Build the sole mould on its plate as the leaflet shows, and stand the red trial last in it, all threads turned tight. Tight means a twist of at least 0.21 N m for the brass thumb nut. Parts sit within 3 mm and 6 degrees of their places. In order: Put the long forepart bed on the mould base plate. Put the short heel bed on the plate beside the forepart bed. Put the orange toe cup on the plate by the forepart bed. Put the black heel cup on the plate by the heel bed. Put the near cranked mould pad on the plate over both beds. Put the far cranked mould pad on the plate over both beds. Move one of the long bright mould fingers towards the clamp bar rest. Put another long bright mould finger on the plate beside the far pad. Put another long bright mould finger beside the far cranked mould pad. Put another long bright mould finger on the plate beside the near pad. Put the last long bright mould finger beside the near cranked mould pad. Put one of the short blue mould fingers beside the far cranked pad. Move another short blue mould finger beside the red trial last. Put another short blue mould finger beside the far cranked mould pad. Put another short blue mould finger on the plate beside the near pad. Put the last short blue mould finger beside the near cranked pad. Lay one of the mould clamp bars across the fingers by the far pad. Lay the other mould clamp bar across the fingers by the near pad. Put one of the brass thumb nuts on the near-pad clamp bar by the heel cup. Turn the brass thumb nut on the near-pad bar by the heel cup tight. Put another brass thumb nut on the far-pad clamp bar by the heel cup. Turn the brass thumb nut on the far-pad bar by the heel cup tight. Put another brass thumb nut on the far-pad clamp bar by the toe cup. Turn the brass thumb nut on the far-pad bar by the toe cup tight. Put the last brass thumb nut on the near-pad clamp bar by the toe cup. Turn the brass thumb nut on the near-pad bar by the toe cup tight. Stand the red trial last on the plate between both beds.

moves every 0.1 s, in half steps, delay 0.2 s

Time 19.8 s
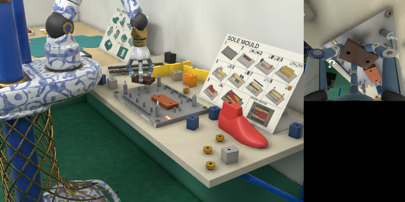C524 R487651651500600500586500449059t500463646i532519646m467518646e445521670

R522502472498540499500t500511497i488492497m513492496
R526506470498546499500
R527510468500548500500
R522516472500536500500
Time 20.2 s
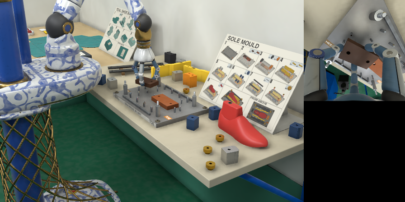C524 R492652645500600500567500425059t500463646i532518646m467518646e449525672

R515520481500520500500
R507512491
hold
hold
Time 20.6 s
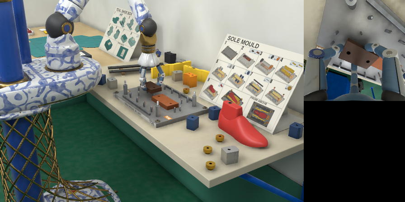C524 R495655640500600500552500414059t500463646i533518646m467518646e455529672

hold
R499514502498502499500
R498528503
R498530503
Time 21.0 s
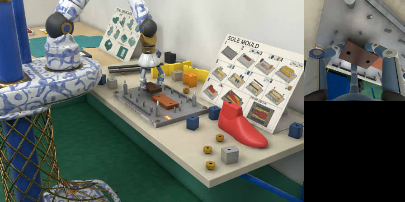C524 R495657640500600500551499414059t500463646i533518646m467518646e456530672

R499524502
R500514500
R500504500
hold
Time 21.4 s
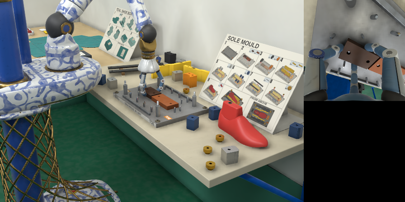C524 R495662641500600499551499414059t500463646i532518646m467518646e459533671

hold
Rt500505499i494496499m507496499
Rt500499500i500500501m501500500
Ri501500500m499500500
R500500500t500499500i501501500m499501500
Rt500498500i501501500m499501500
Rt500497500i502502500m498501500
Rt500492500i506505500m494504500
Rm494504500
Rm496503500
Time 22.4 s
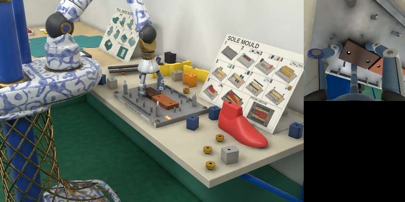C524 R495662641500600499551499414066t500459646i536520647m464520647e459532671

Ri502501500
hold
hold
R502480501e485494509
R503458502t500503501i498499500m503499500
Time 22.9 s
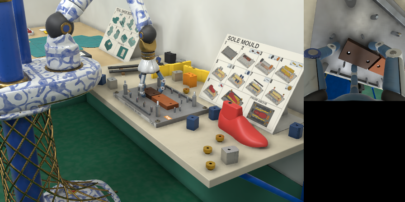C524 R495662641500600499551499414078t500453646i540523647m459523647e459532671

R510440510t500508501i493496500m507496500
R524430518t500512500i490494500m511494500
R545430537500502503500t500511500i490494500m510494500
R562436554t500504499i495497499m505497499
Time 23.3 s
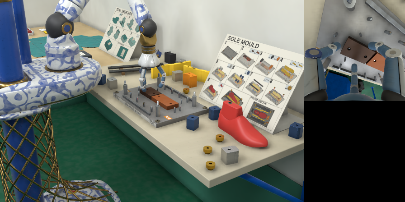C524 R497652642501600500551499414069t500458647i537521647m463521647e451527674

R575452561t500501500i499499500m501499500
R575472561t500502500i498499500m502499500e514532531
R564486555t500507499i493496498m507496498
R551496545501502498500t500501500i498499500m502499500
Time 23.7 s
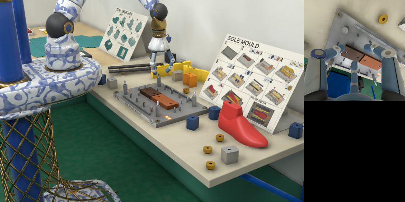C524 R511639653499600499550500414054t500465646i530517646m470517646e450531680

R547500537t500499500
R549500538t500498501
R562504551
R573508562m499501500
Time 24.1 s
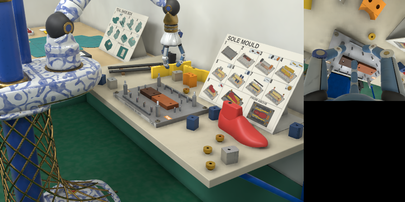C524 R523638663499600499549500413048t500467646i528516646m473516646e455537683

R576516562
R570524557503502500500e545568504
R548530540
R527532524
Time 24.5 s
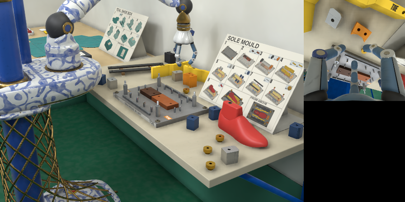C524 R538641676499600499549500413049t500467647i528516646m472516646e464551685

R513520510
hold
hold
hold
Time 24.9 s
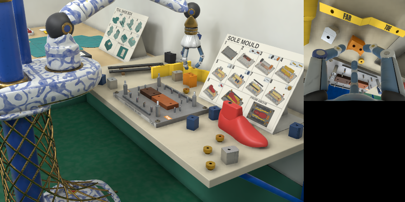C524 R544646680499600500548500412050t500467647i528516646m472517646e467556685

R502518501
R503536500
R501544498500500497500
R501542498t500503500i498499500m502499500
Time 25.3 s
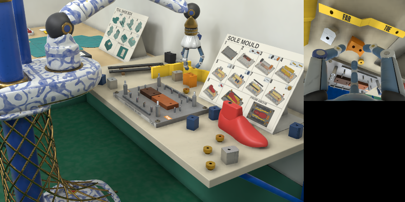C524 R544649680499600500548501413050t500467647i528516646m471517646e468558685

R500532500t500509500i493496500m507496500
R500524500t500512500i490494500m510494500
R500512500t500506500i491495500m509494500
Rt500500499i496498500m499500500
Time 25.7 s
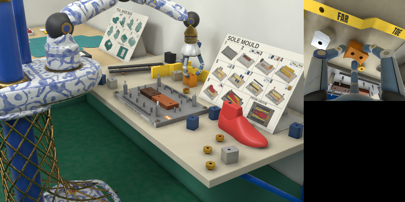C524 R544657680500600500549500413041t500473647i525514646m475515646e470562685

Rt500503499m503499499
Rt500508497i495497497m507497497
R500496497t500509497i493496496m510495496
R499480494
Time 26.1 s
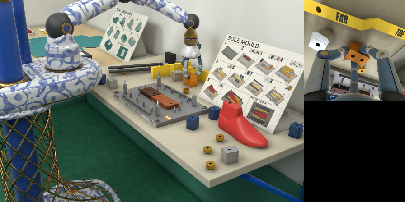C524 R544658680501600500548500413033t500476647i520511647m478513647e470562685

R497460490500502500500t500506498i493496497
R494442472500516500500
R489434449500532500500t500506498i493496497m508495497e486458492
R483438418500546500500t500507498i491496497m509494497e487458487
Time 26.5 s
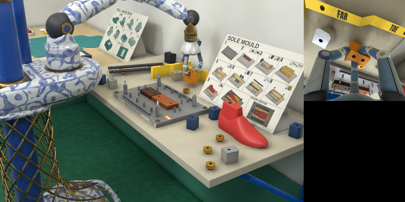C524 R543651677501600500544500410030t500478646i520511646m479512646e468556684

R479452397499556502500t500508497i490495496m510494496
R476466385499562502500
R477480386499560502500i491494496m510494495
R478490402499550502500
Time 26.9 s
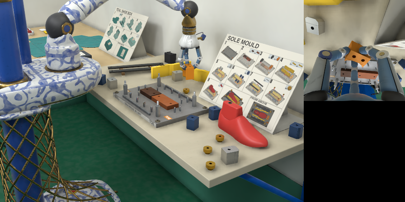C524 R539640656501600500505500400028t500479646i519511646m480512646e466548680

R483494421499540502500
R488496435500534500500
R487500442500530500500
R486500431499536502500e515506484
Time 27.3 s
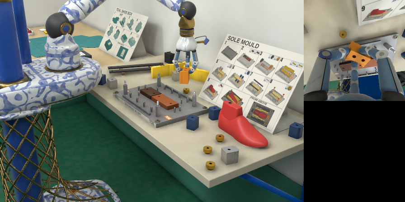C524 R535638638501600500472501404027t500479646i519510646m481512646e468545674

R482500412499544502500e520510478
R478504394499552502500e525510464
R476506385500558500500e530512455
R474508386498558499500
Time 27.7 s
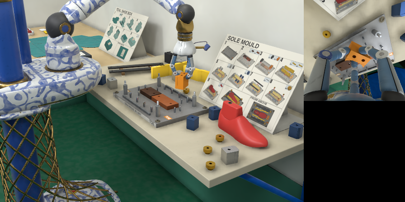C524 R531639619500600500442500418027t500479646i518510646m481511646e473547668

R478514402497550500500
R484520427499536502500
R490522454500520500500
R496512479
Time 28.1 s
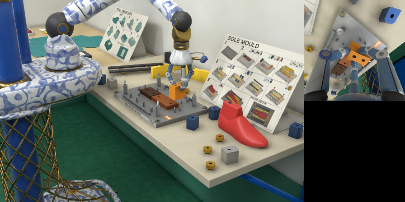C524 R526642598500600500416500445027t500479646i518510646m481511646e479551658

hold
R499500502m508494496
R499500502
R500502500
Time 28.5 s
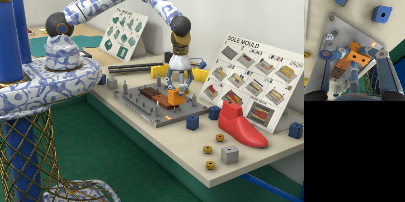C524 R525644595500600500415500448027t500479646i518510646m481511646e480552656

R502514501497504500500
R503526502496506502500
R502528504499504502500
R502526501500502500500
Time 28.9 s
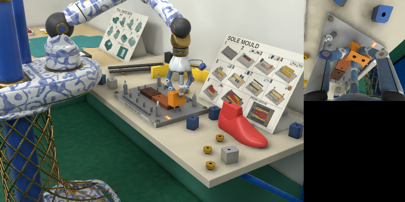C524 R526647595499600498414498450027t500479646i518510646m480511645e481554657

R498524499
R499524502
R499514502
hold
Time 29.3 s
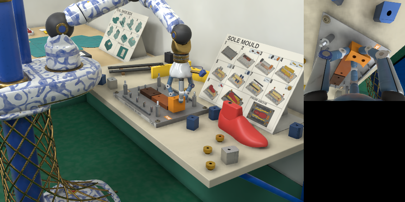C524 R526653596499600498413498451027t500479646i519510646m480510645e482557657

Ri489496496m509496497
hold
Rt500505498i491497496m507497497
Rt500502499i497499499m503499499
R500500500t500499500i501500500m500500499
Rt500499500i501500500m499500500
Rt500498500i501501500m499501500
Rt500497500i501501500m498501500
Rt500493500i504504500m495503500
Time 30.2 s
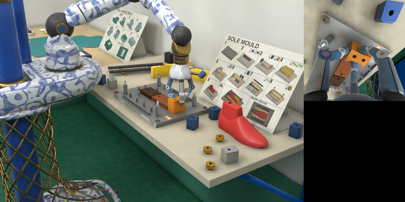C524 R526653596499600498413498451032t500477646i522510646m478511646e482557657

Rt500493500i505505500m495504500
Ri504504500m497503501
hold
hold
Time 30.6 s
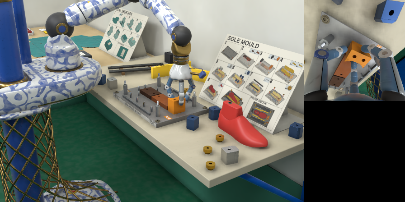C524 R526653596499600498413498451044t500470646i526514646m473514646e482557657

hold
R499480504e495496509
R500460510t500498500i501501500m499501500
R499450530500490500500
R500448548501478498500
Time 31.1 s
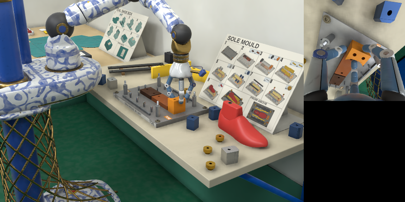C524 R526649597499600498413498451046t500469646i527515646m473515647e481555658

R499458570501454498500
R498472584501432498500
R498486594501422498500e458464538
R498494597501418498500e460470535
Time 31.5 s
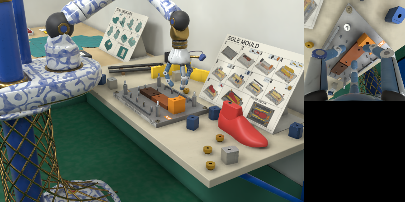C524 R526640611502600499435500424048t500468646i528516646m472516647e473545666

R498498597501418498500e461470531
R497500599501418496500e460470525
R498500597501418496500e463474522
R499498598499418494500
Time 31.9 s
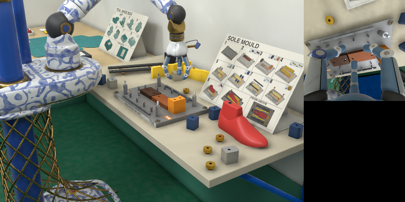C524 R525640633504600501492501400048t500468646i528516646m472516647e464538673

R499498598499418494500
R498500597499418494500
R498500597498418493500
R498498597496418492500
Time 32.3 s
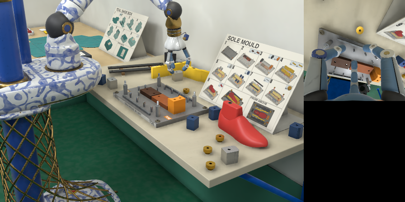C524 R525640655507600503553499415048t500468646i528516646m472516647e456534677

R498498597496420492500
R498500597495420494500e481500518
R497500599495418494500e485504519
R497500599495418491500e486502515
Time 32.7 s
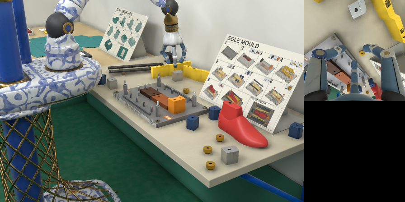C524 R525639676510599505593492463048t500468646i528516646m472516647e451532680

R499500596495420491500
R498500597495420491500
R497500599493420489500
R498498597491420488500
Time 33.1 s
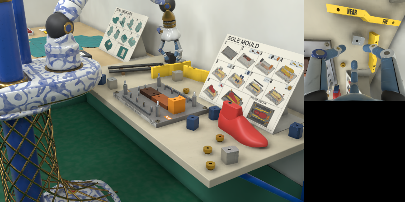C524 R525640698513599507596486525048t500468646i528516646m472516647e449533683

R499498596491420488500
R498500597491418488500
R498500597491420488500e502526524
R497498599490420487500
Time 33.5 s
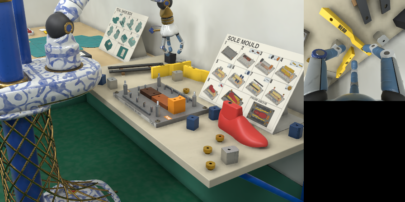C524 R524640720516598509561483577048t500468646i528516646m472516647e449537687

R497500599490420487500
R498502597490420487500
R499504596488420486500
R499506596489422484500
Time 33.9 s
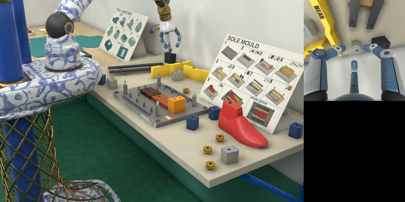C524 R524640742519598511503488599048t500468646i528516646m472516647e451545693

R498514587491430485500
R498522574491442488500
R501532551495468494500
R499536530500490497500
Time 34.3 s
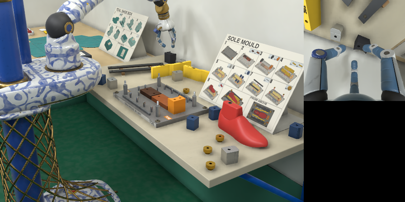C524 R524643761522597513451499587048t500468646i528516646m472516647e454559699

R500522513
R500506503
hold
hold
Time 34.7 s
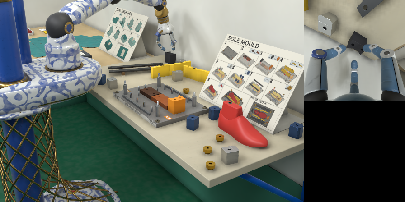C524 R524648765522597513447500585048t500468646i528516646m472516647e455565701

R502518501
R502536501500502500500
R502544501
R502542501t500502500i498499500m502499500
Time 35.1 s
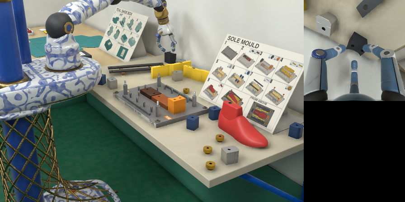C524 R524651765522597513448500585048t500468646i528516646m472516647e456568701

R500534500t500507500i493496500m507496500
R500522500503502500500t500511500i490495500m510494500
Rt500511500i490494500m511494500
R500502500500500500500t500501500i497499500m503499499
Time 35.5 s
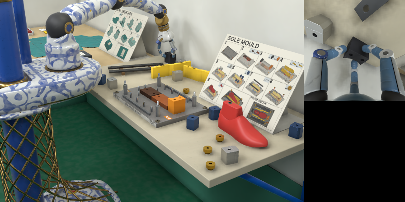C524 R524659766522597514448500586037t500473646i523513647m477513647e456572702

Rt500502498i496498497m505498497
Rt500505497i492495495m509495495
R500498500t500508497i491494495m511494495
R497480498
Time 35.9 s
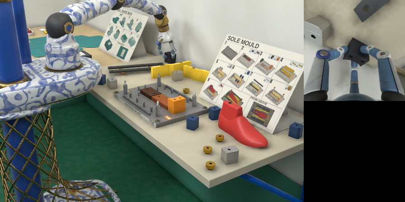C524 R524659766522597514448500586034t500474646i521512646m479512646e457573702

R495460491500502500500t500507497m509495496
R491444470500512503500i491496497m508495496e478434493
R483436446499522504500
R473438421498534506500
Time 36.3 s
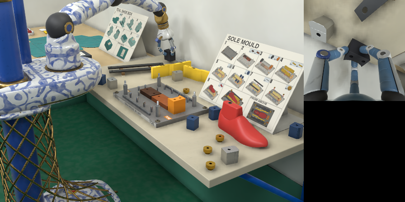C524 R523652763522597513452499587031t500476645i521511645m480512646e454564701

R466450400499544507500
R463462388499548507500
R461474384497548508500
R460484382495548506500
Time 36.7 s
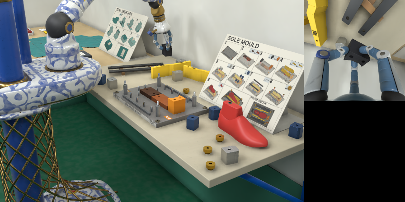C524 R516641742521597507480497598030t500476645i520511646m481511645e445542694

R459490380496550505500
R458494378495550504500i493496497m506495497
R459496380495550504500e462462478
R461498381496548502500
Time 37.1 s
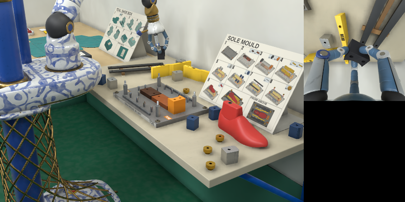C524 R507639716519598499517498599030t500476645i520511646m481511645e437528687

R461500381494548501500
R459502380494548501500
R461504381496550499500
R461506381495550496500
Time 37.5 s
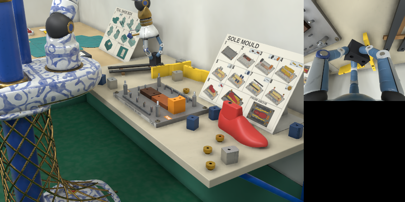C524 R498639689517598490551500586029t500476645i520511645m480510645e430521681

R460508382494548495500
R462512389492544497500e490494497
R468516404495538496500e500502503
R477522429495528496500e512506504
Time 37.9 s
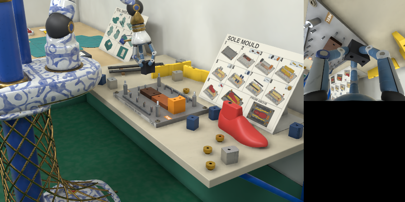C524 R489641664515597482577500563029t500477645i520510645m480510645e427517676

R486522453496516499500e516508505
R494514478497508500500
hold
hold
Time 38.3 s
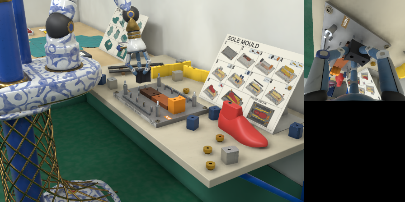C524 R485645653514597478586500551029t500477645i520510645m480510645e430518677

hold
R497502498510498503500
R495502494522498504500
R498498493516498502500
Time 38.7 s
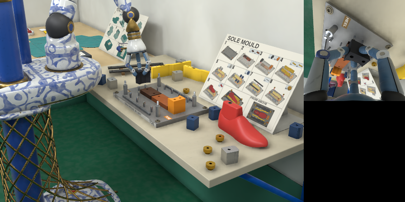C524 R485646653513597481586499552029t500477645i520510645m480510645e432517674

hold
R498498503502500501500
R500500500
hold
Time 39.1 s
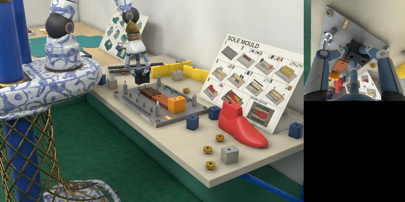C524 R484646653512599488585496552029t500477645i520510645m480510645e434515668

hold
hold
hold
R500510500
